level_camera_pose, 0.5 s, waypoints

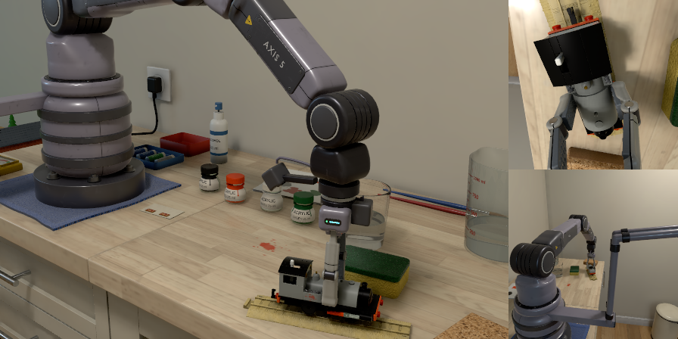R 99 341 613, 1 100 0, 32 0 95, 35. Camera 392, 0 31 95, 100 -1 0
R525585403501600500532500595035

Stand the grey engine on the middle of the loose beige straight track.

R525587403501600500532500595000
